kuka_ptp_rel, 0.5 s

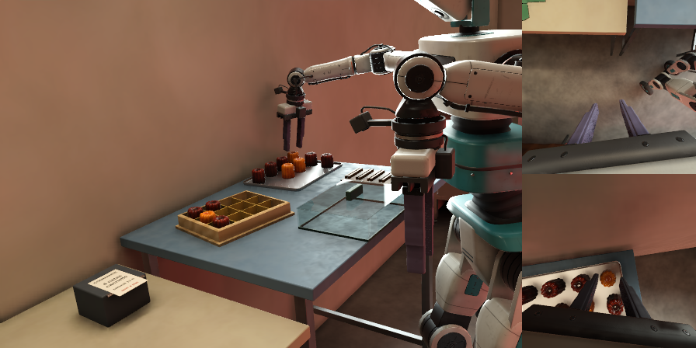R joints 102 82 -111 70 -94 75 -134, 423 -676 76, 11 -17 -98, -84 -54 0, 49. L joints 101 89 -88 104 -87 102 -15, 363 490 169, 0 0 -100, -51 -86 0, 50. Torso joints 385. Base. Camera 598 1148 508, -2 -96 -28, -99 5 -10

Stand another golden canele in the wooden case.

R: PTP_REL {A1 -1.17, A2 -0.15, A3 -0.40, A4 0.05, A5 0.35, A6 -1.47, A7 0.35}
R: GRIP(48.8)
